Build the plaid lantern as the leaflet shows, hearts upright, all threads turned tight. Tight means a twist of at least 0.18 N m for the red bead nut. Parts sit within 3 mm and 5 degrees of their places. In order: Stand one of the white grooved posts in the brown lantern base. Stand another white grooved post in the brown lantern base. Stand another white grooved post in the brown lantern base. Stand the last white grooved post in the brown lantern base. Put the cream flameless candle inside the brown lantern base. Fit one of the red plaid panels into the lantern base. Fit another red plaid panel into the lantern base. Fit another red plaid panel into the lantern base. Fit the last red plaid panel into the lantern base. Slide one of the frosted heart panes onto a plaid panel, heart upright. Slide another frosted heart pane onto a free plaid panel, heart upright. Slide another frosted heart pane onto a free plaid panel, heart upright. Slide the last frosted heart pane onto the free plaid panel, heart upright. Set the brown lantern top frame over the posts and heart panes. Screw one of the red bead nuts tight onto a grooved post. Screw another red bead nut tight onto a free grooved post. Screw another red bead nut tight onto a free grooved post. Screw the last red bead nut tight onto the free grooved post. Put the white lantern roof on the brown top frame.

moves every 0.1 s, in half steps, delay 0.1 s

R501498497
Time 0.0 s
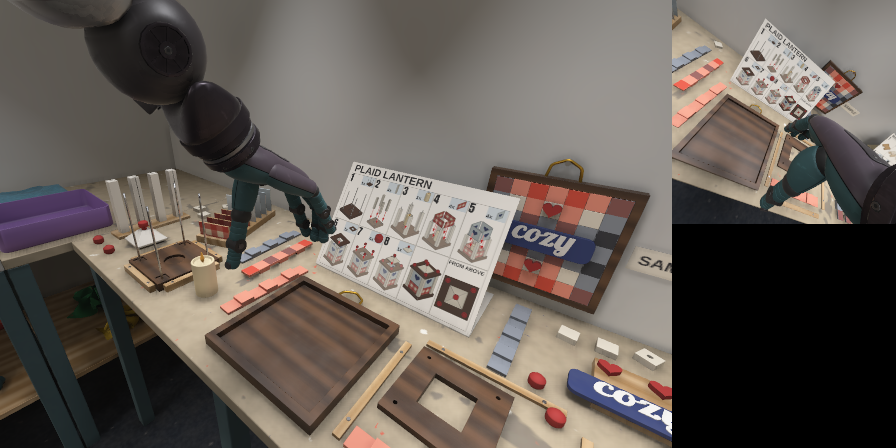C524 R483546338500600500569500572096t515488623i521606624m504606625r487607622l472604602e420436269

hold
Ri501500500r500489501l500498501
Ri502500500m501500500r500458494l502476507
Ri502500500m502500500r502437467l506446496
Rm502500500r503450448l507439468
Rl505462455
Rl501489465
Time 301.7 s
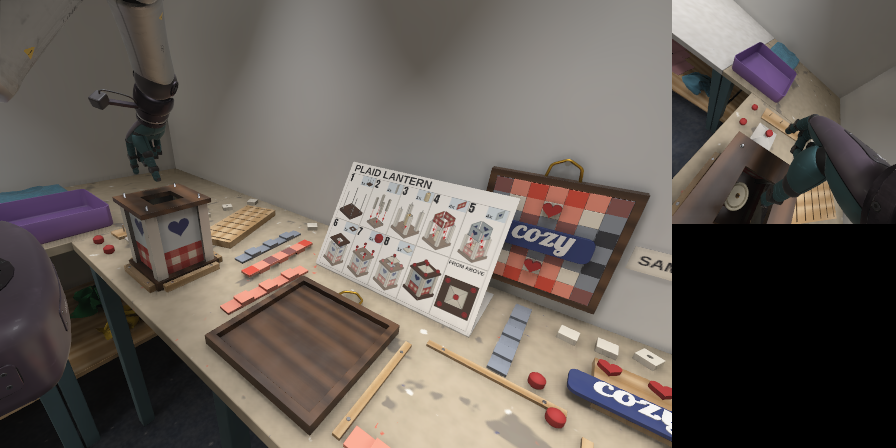C524 R387555439503600497422504563070t515490624i517605624m506544584r490540566l478539560e440455357

Rm500499494
Rm500501495
hold
hold
hold
R481496500501516502500t500502501i500496501
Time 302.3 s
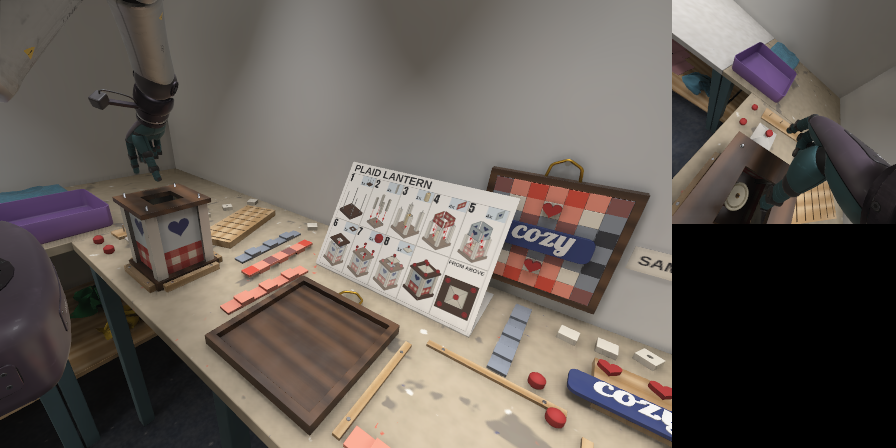C524 R387555439503600497422504563072t515488623i516606624m506544574r490540566l478539560e440455357

R461496502501530502500t500511502i500483502
R440498503503544501500t500512501i500483501
R433502503503550501500t500513500i500487500
R428508507503554501500t500508500i500489500
R425518506503558501500i500487500
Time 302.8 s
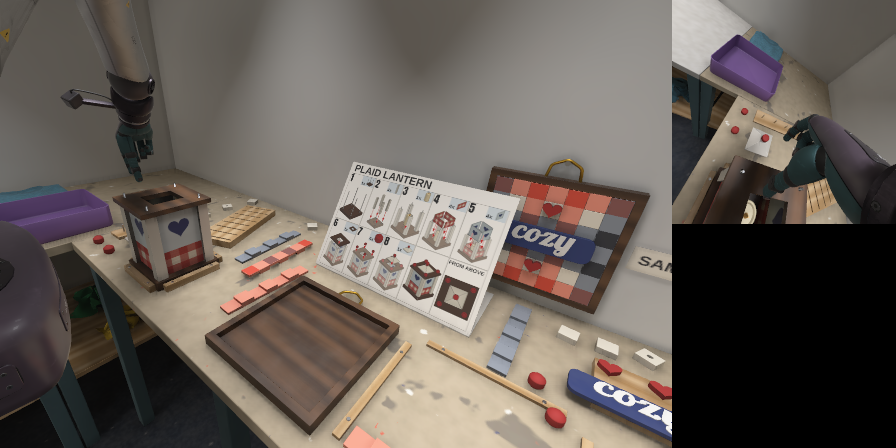C524 R378555440502600497439504579048t515503627i516587625m506544574r490540566l478539560e429451357

R428532507503556501500t499504498i499488500
R432546506504552499500t500509500i500495500
R439562506504546499500t500511500i500497500
R446574504504542499500t500511500
R450582504504538499500t500499500
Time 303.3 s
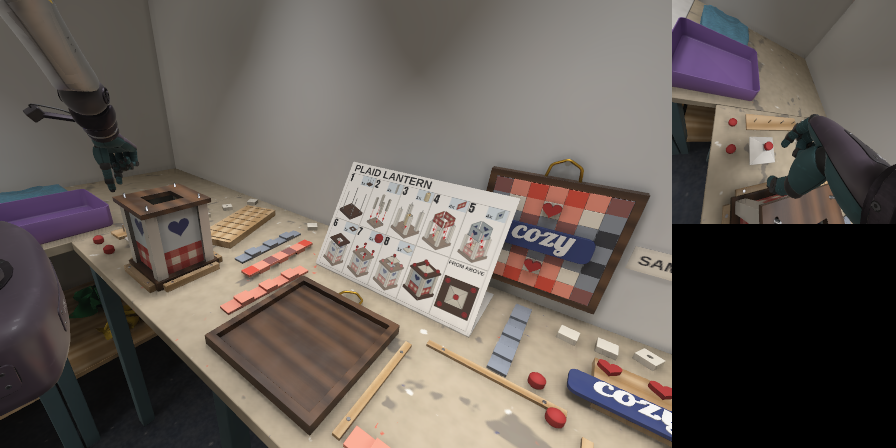C524 R363566442500600498474502597029t515515625i515574625m506544574r490540566l478539560e392452356

R456588502504534499500t501509499i501487498m500500499r500500499l501500499
R461590502503530498500t500504500i499500500m500499500r501500500l501500500
R462592501502530499500t500505500r501500500
R462592504502530499500i499506501m500500501r500500501
R463592502502528499500i500502500r499500500
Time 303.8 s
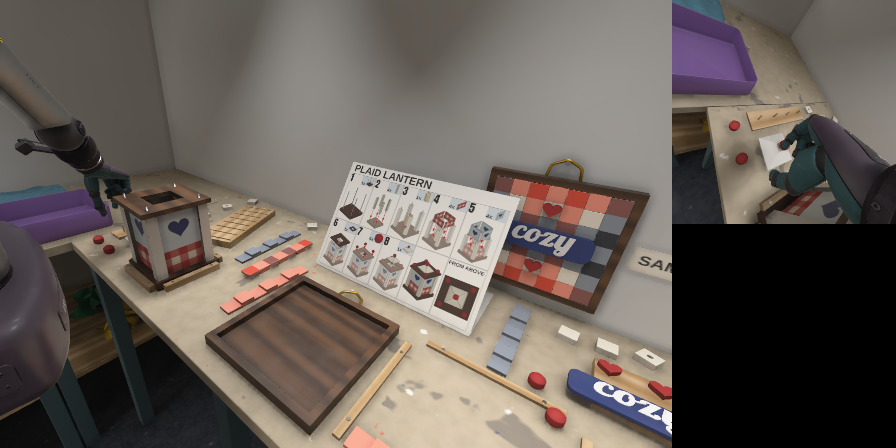C524 R355582443500600499495501600022t515520624i515572625m506543574r491540566l479539560e370463356

R465584501502526499500
R469572501502522499500
R476556499503518501500
R483544499503514501500
R490530499502510499500
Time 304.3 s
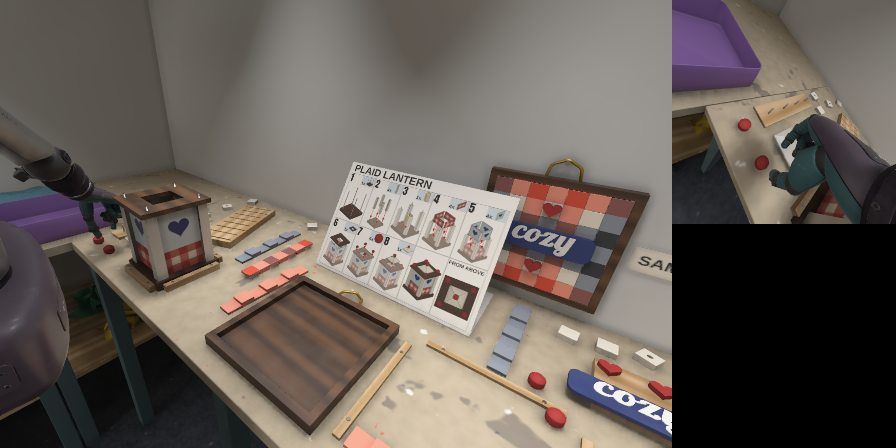C524 R349597444500600499511501599023t515520625i515573625m506543575r490540566l479539560e352481354

R493520500502506499500
hold
hold
hold
hold
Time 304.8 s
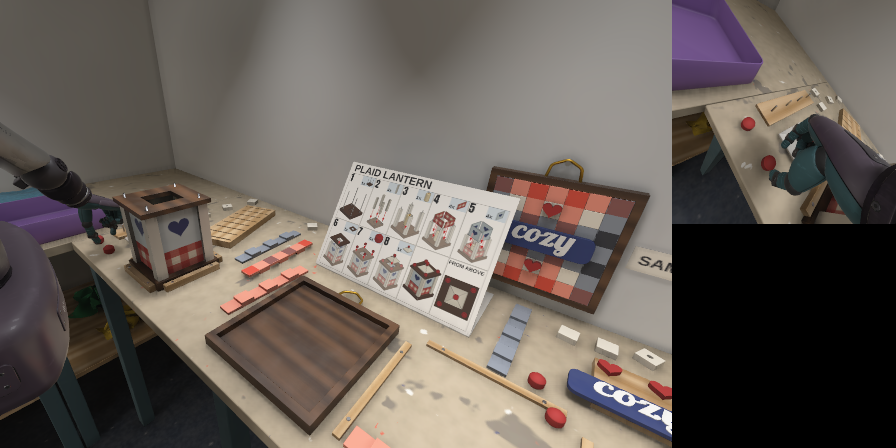C524 R348601444500600500515500599023t515520625i515573625m506543575r490540566l479539560e347487353

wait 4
R502500499
hold
hold
R502514499
R501528497
R501542497
R499546496
R501542497
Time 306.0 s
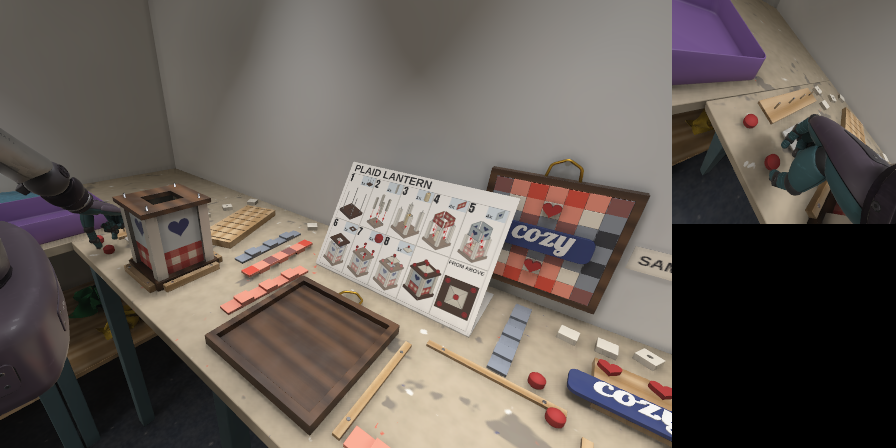C524 R348606444500600500515500599023t515520625i515573625m506544575r490540566l479539560e347490353

R501532497
R501518497
hold
R501502497
hold
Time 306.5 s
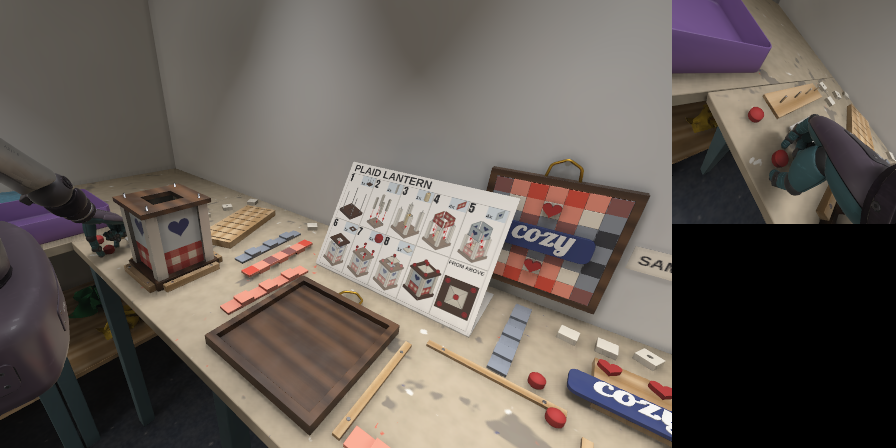C524 R348611444500600500515500599023t515520625i515573625m506544575r490540566l479539560e346495355

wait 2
Rt500506500i500495500
hold
R502496499t500505500i500495500
Rt500505500i500495500
Rt500502500i500498500
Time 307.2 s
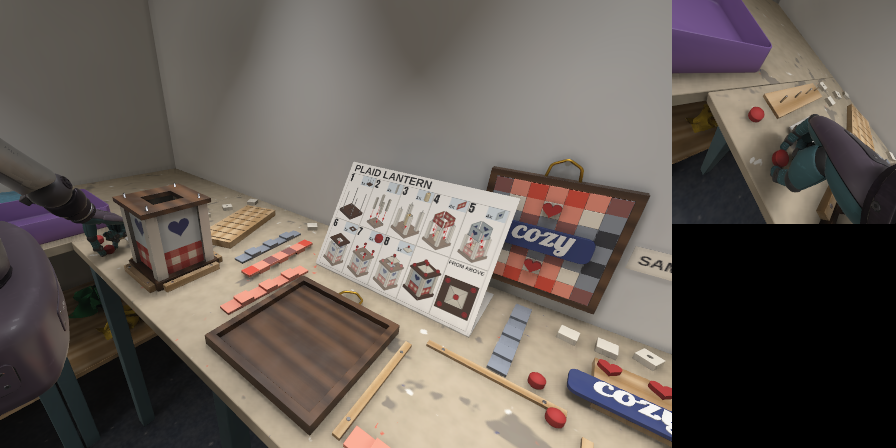C524 R347611444500600500515500599015t516526625i515568625m507543575r490540566l479539560e346495355

Rt500511497i501489497m500500499r500500499l500500499
Rt502525491i504476491m500500497r500500497l500500497
Rt503533486i505469486
Rt504532486i506468485m500500497r500500497l501500497
Rm500500497r500500497l501501497
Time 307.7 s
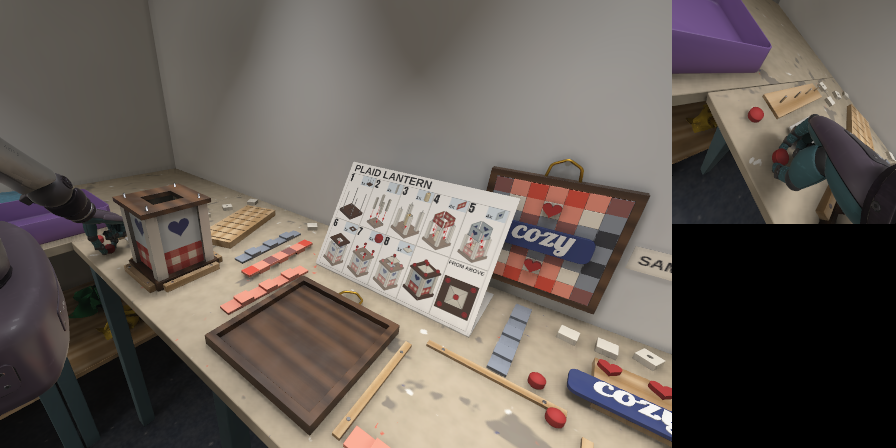C524 R348611444500600500515500599007t515531623i517564625m507544572r490540563l479539557e346495355

Rt504530487m500500497
Rt503528489i505471488m500500497r500500497l500500498
Rt502524491i504475490m500500497r500501497l500500498
R501500497t502520493i504479493m500500497l500500498
Rt501516495i503483495m500500497r500501498l500501498
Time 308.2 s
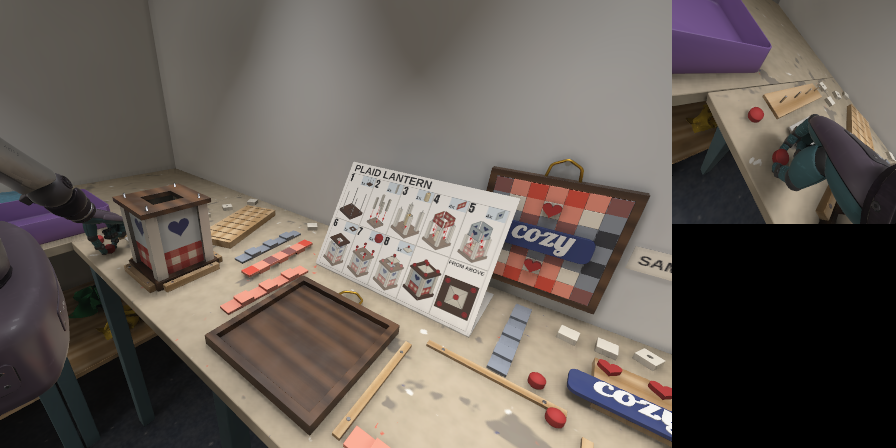C524 R348611444500600500515500599008t516531624i515564625m507544567r490540559l479540553e346495355

Rt501513496i503486496m500500497r500501498
R502494499t501511497i502488496l500501499
R502486499t500510498i501489497m500501498r500501499l500501499
R502472499t501512497i501487496
R501458497t501516495i502484495r499501499
